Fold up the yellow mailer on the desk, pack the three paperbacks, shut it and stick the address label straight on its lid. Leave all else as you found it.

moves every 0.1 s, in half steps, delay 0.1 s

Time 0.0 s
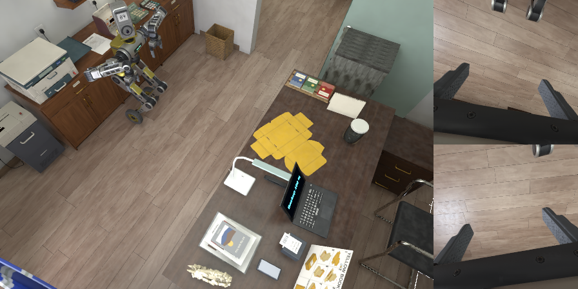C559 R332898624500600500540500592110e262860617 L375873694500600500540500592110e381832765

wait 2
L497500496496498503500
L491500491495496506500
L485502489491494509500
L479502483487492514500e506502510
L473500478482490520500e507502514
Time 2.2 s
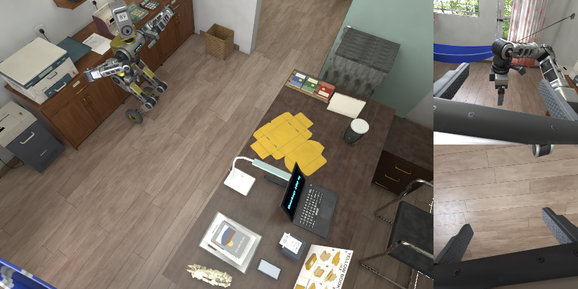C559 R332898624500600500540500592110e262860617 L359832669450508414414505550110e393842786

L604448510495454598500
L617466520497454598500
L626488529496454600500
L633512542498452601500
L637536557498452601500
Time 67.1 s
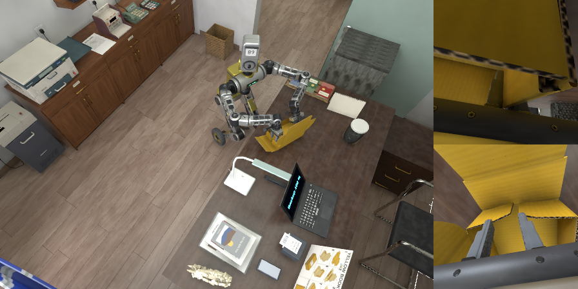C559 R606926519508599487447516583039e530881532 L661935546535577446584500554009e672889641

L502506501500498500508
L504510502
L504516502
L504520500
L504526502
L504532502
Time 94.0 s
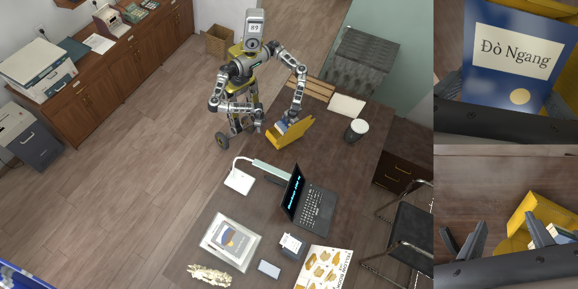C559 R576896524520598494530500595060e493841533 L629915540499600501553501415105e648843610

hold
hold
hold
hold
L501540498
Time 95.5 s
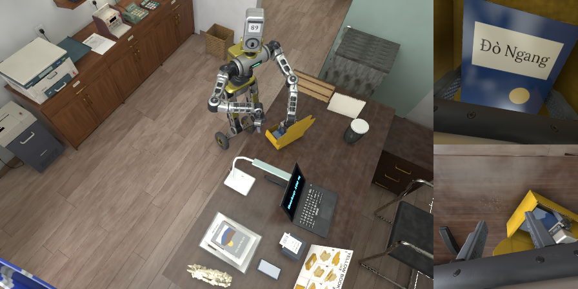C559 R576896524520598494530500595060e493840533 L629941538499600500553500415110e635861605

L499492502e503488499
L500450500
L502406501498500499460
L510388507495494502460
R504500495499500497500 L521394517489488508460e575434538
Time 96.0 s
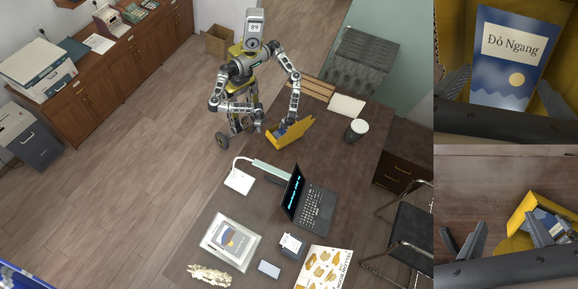C559 R576896524520598494530500595060e493840533 L629928538499600499553499415089e640854606

R529502476494498480500 L544414532478474518486
R555502455488494461500 L562432547466462526500
R567502443486492451500 L575442552459456529500
R571500441485494448500 L582442546457454530500
R569498440484494446500 L594448532456452532500e562506634
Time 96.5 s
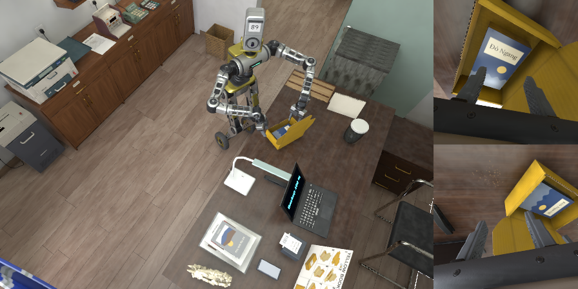C559 R587897514546588488526500597060e491844533 L644908548485594470576491436060e666843630

R567498443485494448500 L605456517458454533500e540512617
R543498461489496464500 L615462506458454531500
R517498484 L615464502459456529500
L576478503473470518500
L530492501488488506500
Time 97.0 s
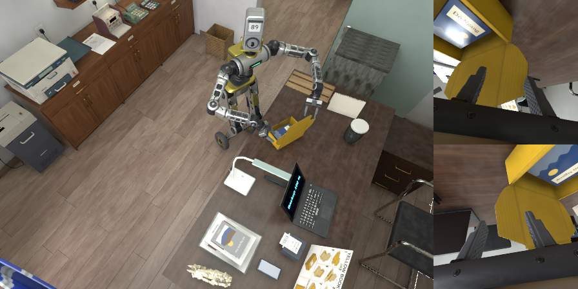C559 R598897505570569483523501597060e491850534 L672897551483570431597499475060e677847659

hold
hold
hold
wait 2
L497500501
hold
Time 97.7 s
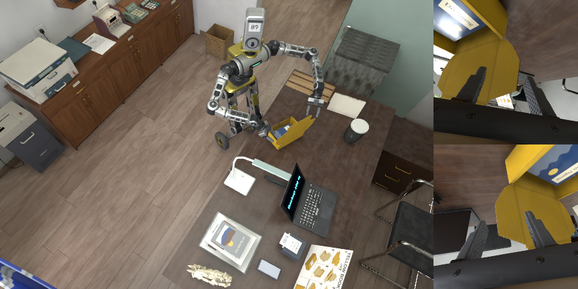C559 R598897505570569482523501597060e490850534 L673896551484568429597499477060e677848662

hold
hold
R521518497 L498520481
R542536491 L496538462
R552548489 L494548453
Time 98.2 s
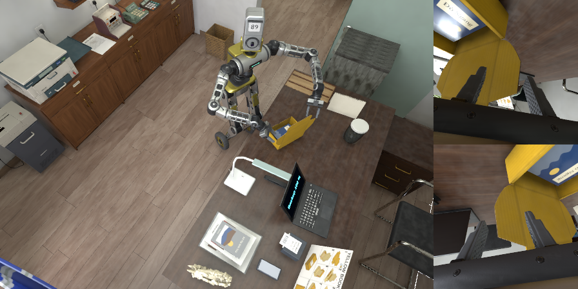C559 R601899504570569483523501597060e492851534 L672899549484568429597499477060e677849660

R546542493500500500491 L493540459500500500490
R520526510 L485524489
R495508524500500500474 L482508518500500500475e506490516
R479500534496500498500e471496504 L479502534498500499500
R481502540495502496474e471498506 L474502532495498497475
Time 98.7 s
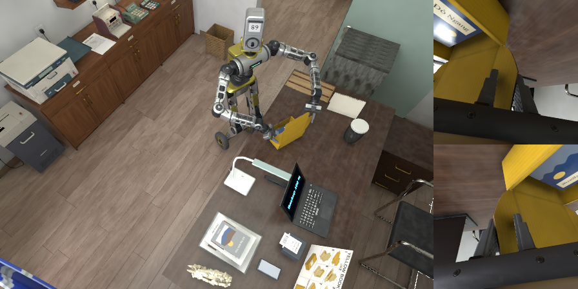C559 R606906506570569482523501597026e500855533 L670906546484569429597499477025e675852654

R489504532495514496500 L475504524495486497500e504504533
R488508512495530497500 L496506518495470497500e502512528
R492506512495538497500 L492508512494462499500e499524521
R497506512497542496500 L489508508496458500500e492544512
R501506512500546496500 L488508506496456500500e485562504
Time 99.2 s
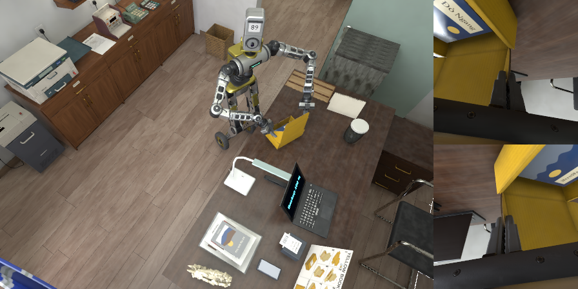C559 R605907514569564466541505591002e496860534 L663907549500563423600495496002e676854661

R505508513500548496500 L487508505495454502500e480564495
R507512519495556491500 L479512503490446502500e471570477
R510516525492564485500 L472518502482434500500e457582460
R509520527488560479500 L471522504474438499500
R508526524483546476500 L476526504469454494500
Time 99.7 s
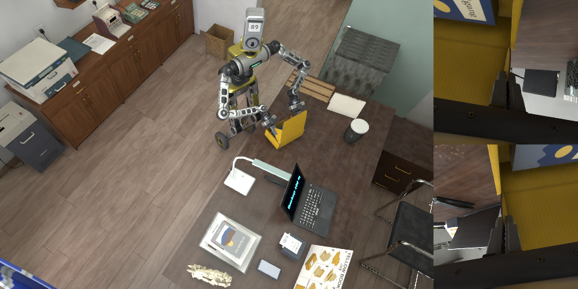C559 R607908519550552431580502560002e508874539 L657908550540552424589498546002e669873657

R501528521478526476500 L481530507469474490500
R497532516475510479500e508536526 L487532509471490486500
R496532513476502484500 L490532511474500485500
R497530512479500488500 L492532507479502488500
R498524508487498494500 L493526505488502492500
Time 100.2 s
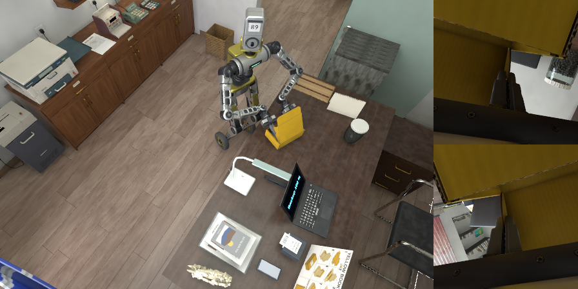C559 R607914524545521414589495546002e515887547 L653913553557521421581505559002e658888657

hold
hold
L498512499505500504518
hold
hold
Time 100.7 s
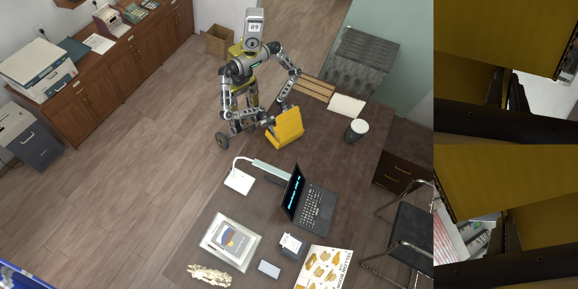C559 R607915524546515413589495546002e515890549 L652916553558515420581505559020e656891658

hold
hold
L485494522510502507500e515488511
L461484559524504516540e526478530
L477466576534514512540
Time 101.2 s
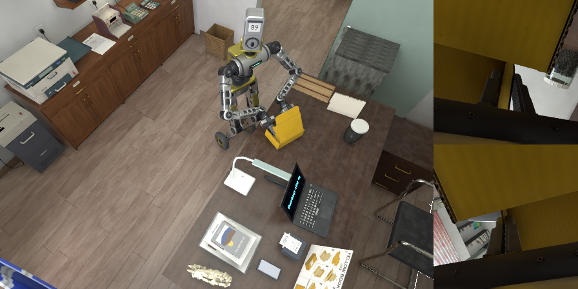C559 R607915524546515413589495546002e515890549 L650915556556522420581505558020e657890659

R502512501 L523446568538528496534
L556432555536540484500
L561428549536544480500
L553424528536544480500
L543420498536544480500
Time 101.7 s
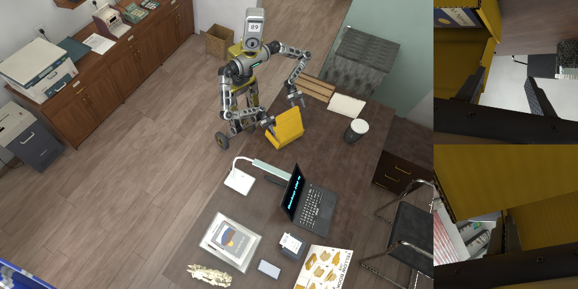C559 R607915524546515413589495546002e515890549 L657899573535546419594482530063e672867678

L532416466535544482500
L524416445535544482500
L519416433537546482500e514432420
L516416430538546481500e508434409
Re501496498 L497432432536546480500e498442397
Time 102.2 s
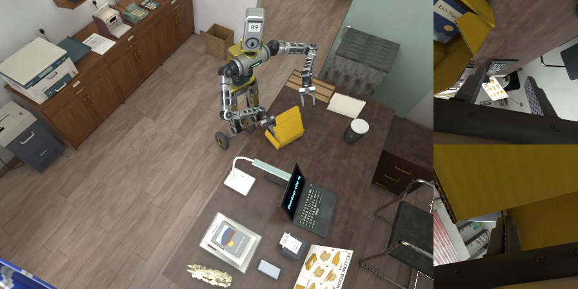C559 R607915524546515413589495546002e515890549 L665877561514568428591463483063e677846672

L470460433535546482500
L444490431536546480500
L423512430536544480500
L412526429536544480500
L411528431534544481500
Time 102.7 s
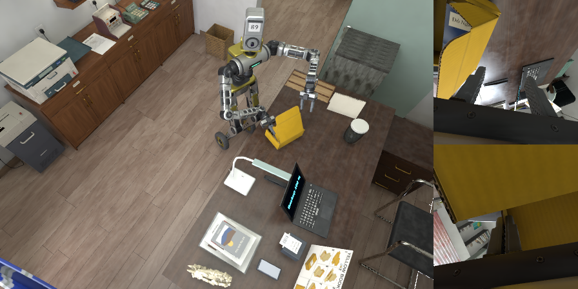C559 R607915524546515413589495546002e515889549 L652871543502587451567462436063e672835642

L434522448525532485500
L469510476512514493500
hold
hold
hold
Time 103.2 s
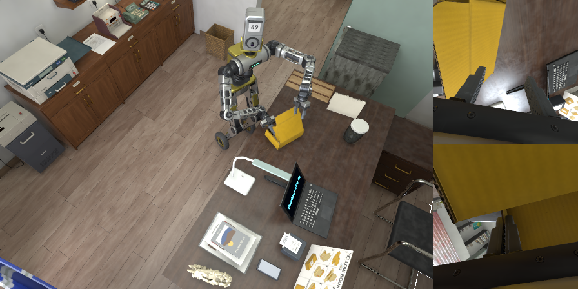C559 R607915524546515413589495546002e515889549 L641874535502593464550468419063e661833622

hold
L503502499
L505502498
hold
hold
L498506504e503496504
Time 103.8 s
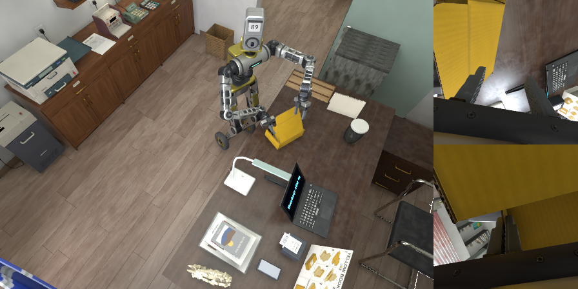C559 R607915524546515413589495546002e515889549 L641875535502593464550468420063e661833623

L483524525e514500518
L469540547
L470544550
L477536538
L482536529
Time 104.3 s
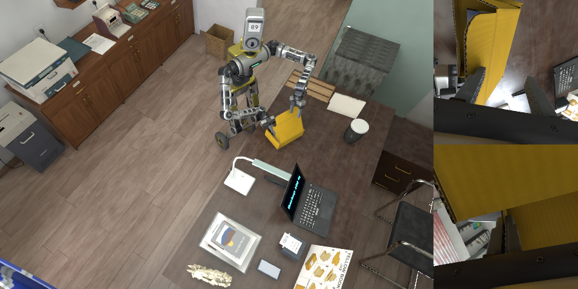C559 R607915524546515413589495546002e515889549 L636882543502593463550467420062e665834628

L483544525
L490554517
L497560507
L504560495
R503500499503500504500 L508554488504500502496
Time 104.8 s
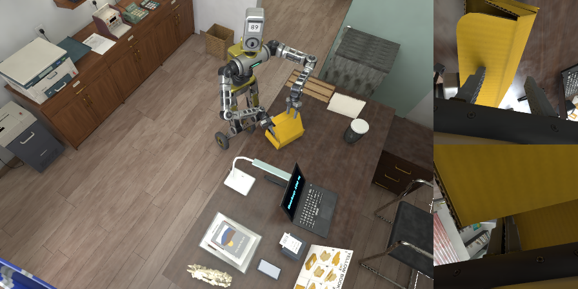C559 R607916525547516413588494547002e515890549 L633892547502593464551468420062e667839631

L507548490514500509500
L506542492523500513481
L509530491517500510500
L508518488506500505505
L502512496
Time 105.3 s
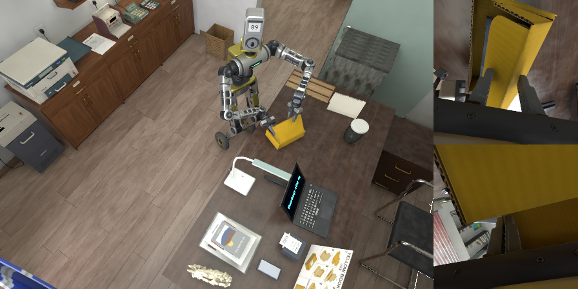C559 R607916524546517413589496546002e516890549 L635900545494597475552482417040e664844626

L498504504
R502502501 L498498504
hold
hold
hold
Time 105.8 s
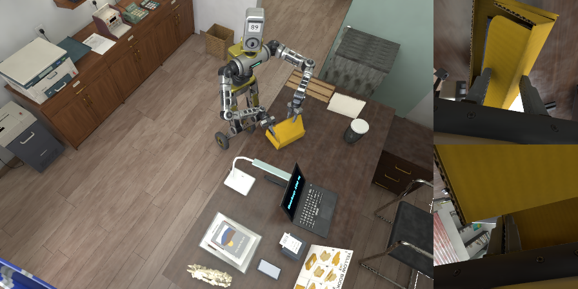C559 R607916524546517413589496546002e515890549 L635901546494597476552482417045e664844626

R502502501503498499518
hold
hold
hold
R490496522507500503500
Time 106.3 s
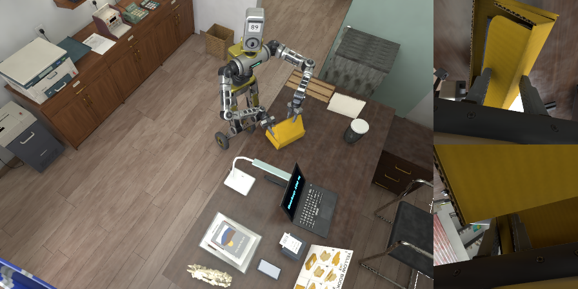C559 R607916525547518413588495547020e515889549 L635901546494597476552482417045e664844626

R470490563518502509500
R459492567531494515480
R465500527541480520500e445464471
R470506492547470522500e429436455 Le500492500
R471508482549466523500e425424457
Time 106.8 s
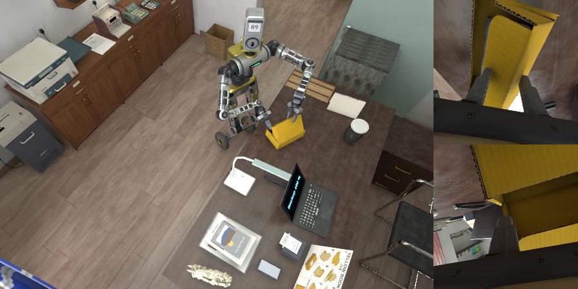C559 R599915534550544426585493553000e508887547 L635901546494597475552482417045e664844626

R478512490539474516500e446442474
R496524498519486507500
R505536503505496503500 L499512506492502494500
R505532503 L497528516475502483500
R501520503 L494540522467502477500
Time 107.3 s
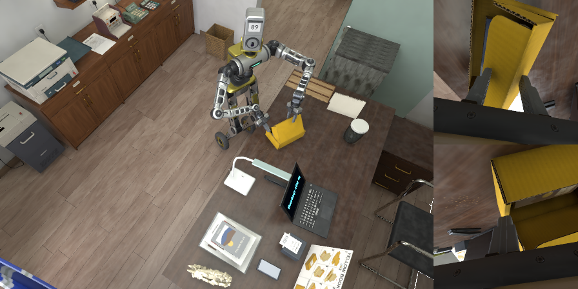C559 R597921533555563446576488564000e498878542 L634902546497596471551477417045e665843627

R500510500 L494544522466502479500
R500506500 L493544519467502480500
L494544517469500481500
L496544513469500481500
L497544512469500481500
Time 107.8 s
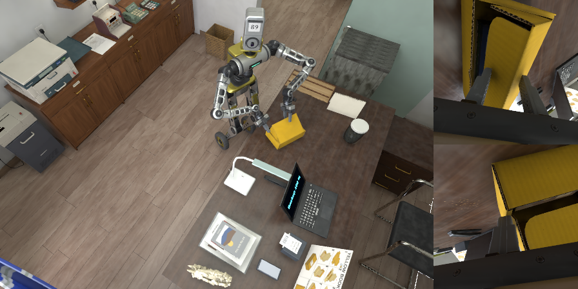C559 R597922533555563445576488564000e498879543 L631912552514581443543444429045e669850636

L498534508476500486500
L501518503488498492500
hold
L503502499500500500500
hold
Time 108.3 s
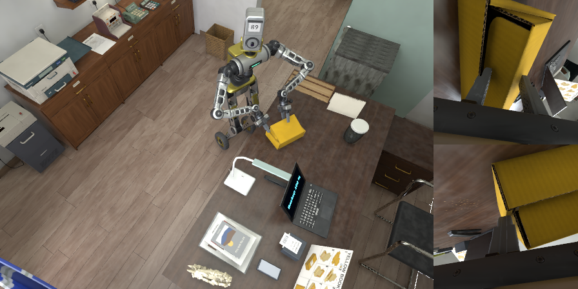C559 R597922533555563445576488564000e498879543 L631917553520571433537431438045e669859639

L503502499
L499504502514500507500e498498495
L496508505539502521500e497500492
L489512508554504530509e493494481
L487516514557504534500e488490470
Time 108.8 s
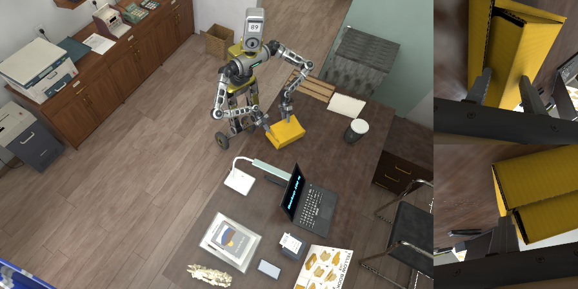C559 R597922533555563445576488563000e498879543 L630918554512583446543447427046e669858639

L487518514552502531505e485490466
L488520512543500527500
L491520509533500520500
L495522506522500515500
L496522503512500508500
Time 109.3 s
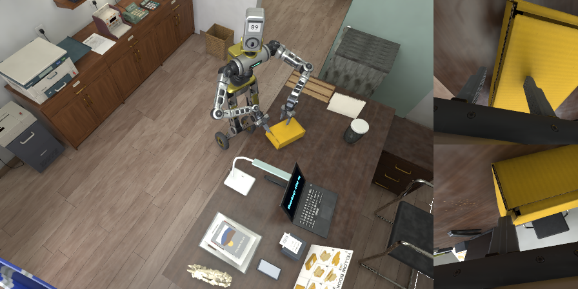C559 R597922533555563445576488564000e498879543 L628923557490598482550489414060e665857631

L500516500505500503500
L500510500
hold
hold
hold
R488468492502504501530 L498462490496502498481
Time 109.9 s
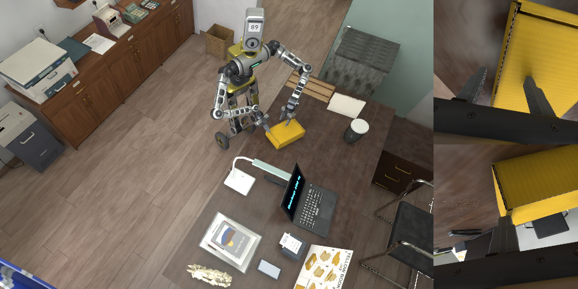C559 R597922533555563445576488563000e498879543 L627925557488598485550493413060e664859630

R472434480503508504500 L497420474490504493500
R440430458504518506500e461450484 L492408438473510483500
R412458442505526509500e444448491 L485428406456516472500
R400472432506530510500e434448499 L481438387446518465500
R398474431506530510500e435450506 L478436383442518463500
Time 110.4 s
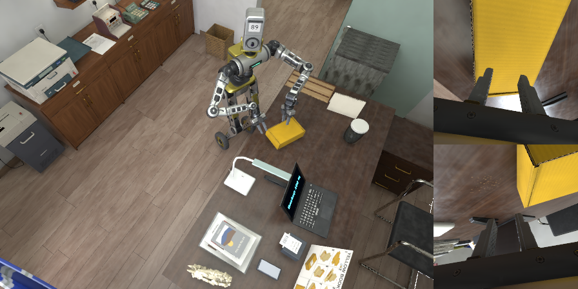C559 R582910523544567440585490551030e490870540 L625907542500593463539466415041e662852626

R400472432506530510500e438450510 L477434382441520465500
R399472434506530510500 L476434384441520465500
R399474434506530510500 L477432385442520463500
R399474434506530510500 L476434393448518466500
R397472433506530510500 L483458434466512479500
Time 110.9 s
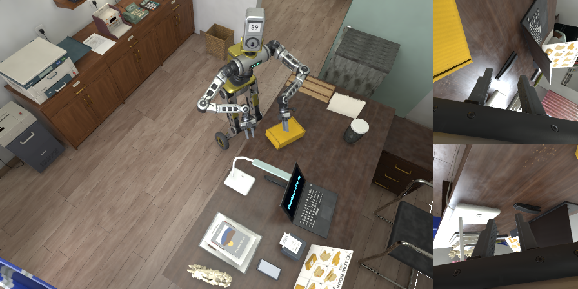C559 R555903506521574436597495526030e473857544 L619890512515559421506420441041e653849615

R403474438506528510500 L493484477
R440482463504518506500
R479494488 L502502501498500499500
Le502494501
hold
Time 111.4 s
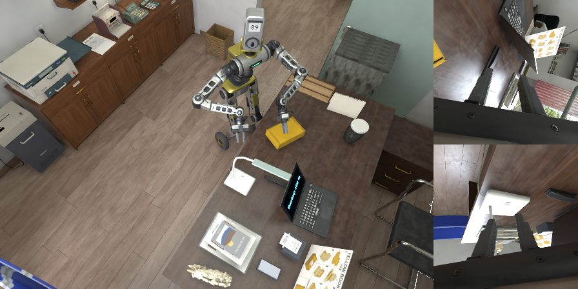C559 R539898495506577437600500510030e466850547 L617887506516550415499414450041e650850612

L501498498
hold
L500500500
B500500496
B500500490
B500500482
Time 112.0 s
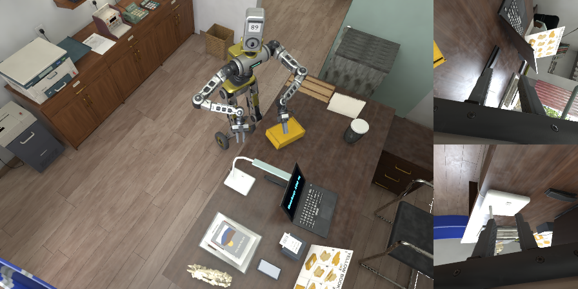C559 R539898496506577436600500509030e466850548 L617886506515549414499414450041e650849612

B500500474
R498500499 L498500499 B500500467
B500500460
L498500499 B500500453
B500500447
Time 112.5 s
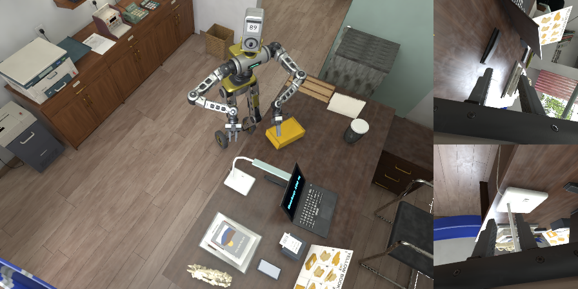C559 R523898498500577436600500499030e456850557 L602886500506549413494414450041e645849601

R497500501 L498500499 B500500441
B500500435
B500500430
B500500427
L499500502 B500500423
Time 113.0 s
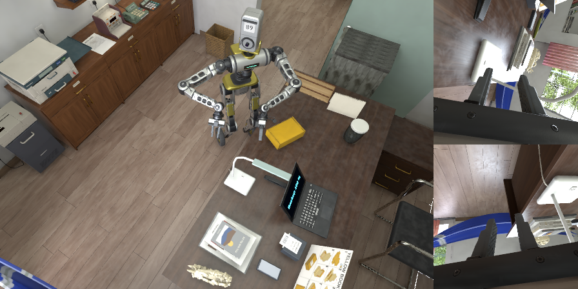C559 R490898508485577438597500477030e438850581 L567886492487550414483414453041e632849581

B500500420
B500500417
L500500500 B500500416
B500500415
R499500502 B500500415
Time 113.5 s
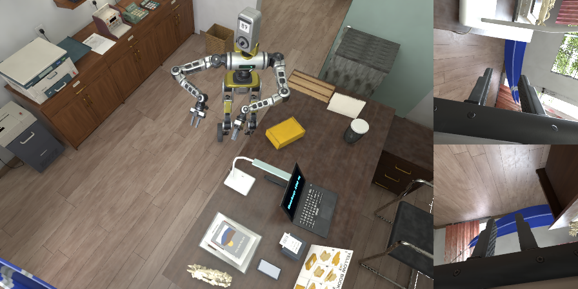C559 R452898532468577445586500449030e423850617 L521886494462550422470414460041e609849560

L500500500 B500500415
R500500500 B500500416
B500500417
B500500420
B500500423
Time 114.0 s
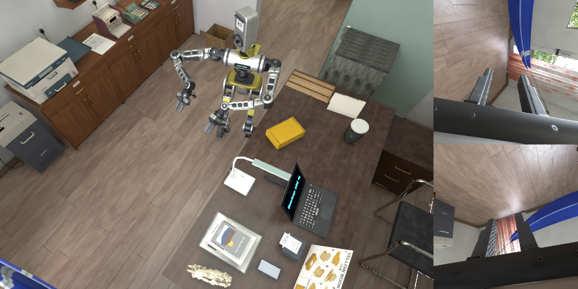C559 R421898568452577458566500425030e420850658 L475886511440550437459414471041e580849546

B500500427
B500500431
B500500437
B500500442
R501500498 L501500498 B500500448
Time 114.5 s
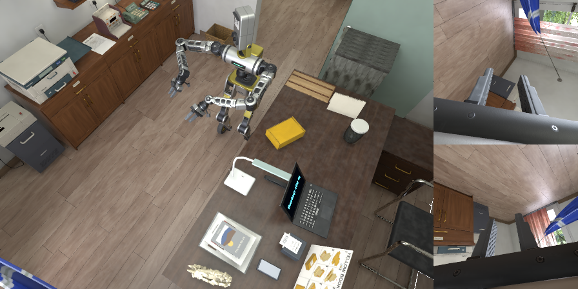C559 R405898605443577472544500410030e428850692 L442886535426550455453414483041e552849542

B500500454
B500500461
L503500499 B500500468
R501500498 B500500475
L501500498 B500500483
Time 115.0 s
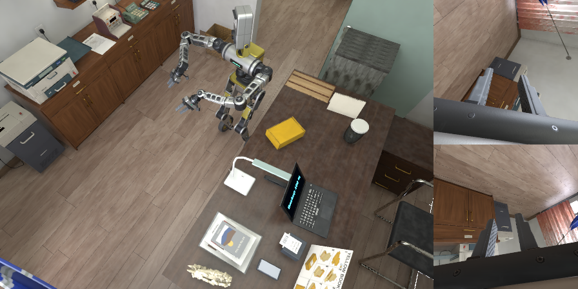C559 R400898629439577481529500404030e437850711 L425886554419550468451414491041e535849543

R499500497 L501500498 B500500490
hold
hold
hold
hold
hold
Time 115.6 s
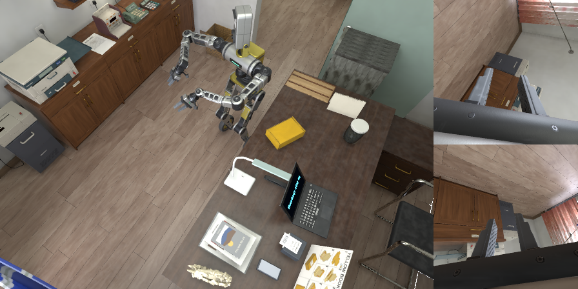C559 R399898634438577483526500403030e439850715 L422886558418549471450414493041e532849543

B502500500
B506500501
B511500502
B516500503
B520500504
B525500504
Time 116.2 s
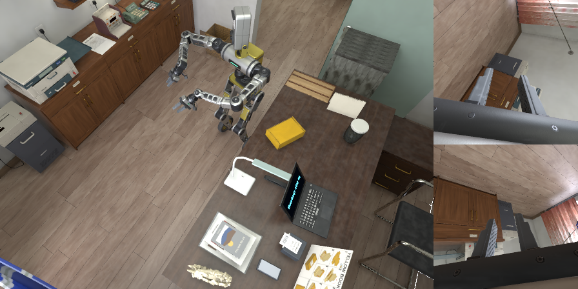C559 R396898630438577483526500403030e435850711 L420886555418549470450414493041e530849540

B529500505
B534500506
B538500507
B542501507
B546501508
